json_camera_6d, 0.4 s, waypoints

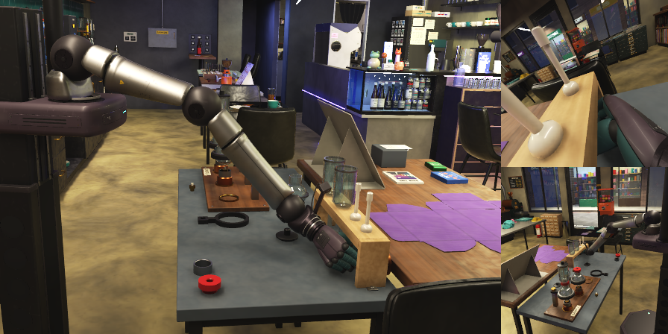R 283 229 1170, 85 51 8, -5 23 -97, 7, tips 15 32 124, 16 63 125, 7 44 67, -9 40 59, -21 40 54. Base. Camera 544, 3 -97 -26
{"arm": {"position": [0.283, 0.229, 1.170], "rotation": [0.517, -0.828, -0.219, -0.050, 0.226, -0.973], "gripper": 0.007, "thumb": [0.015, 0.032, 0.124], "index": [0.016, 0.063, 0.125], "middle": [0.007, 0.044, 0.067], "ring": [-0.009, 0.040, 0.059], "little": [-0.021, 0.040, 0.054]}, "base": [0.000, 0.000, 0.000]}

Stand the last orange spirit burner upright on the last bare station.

{"arm": {"position": [0.280, 0.228, 1.170], "rotation": [0.519, -0.826, -0.220, -0.039, 0.234, -0.971], "gripper": 0.000, "thumb": [0.017, 0.044, 0.121], "index": [0.017, 0.052, 0.121], "middle": [0.007, 0.045, 0.064], "ring": [-0.010, 0.041, 0.056], "little": [-0.021, 0.039, 0.053]}, "base": [0.000, 0.000, 0.000]}
